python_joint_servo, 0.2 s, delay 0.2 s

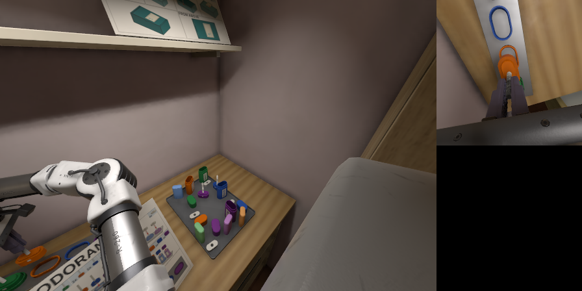R joints 12 106 -102 71 -71 84 154, 817 238 159, 0 0 -100, -99 13 0, 7. Torso joints 686. Base. Head -42 31. Camera 236 -60 651, 64 -58 -51, -67 -74 0
arm.servo_j([0.218, 1.843, -1.774, 1.241, -1.248, 1.473, 2.684])
arm.gripper.move(0.007)
torso.move(0.686)
base.move(0.000, 0.000, 0.000)
head.move(-0.740, 0.534)

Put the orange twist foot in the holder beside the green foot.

arm.servo_j([0.220, 1.783, -1.818, 1.265, -1.293, 1.399, 2.700])
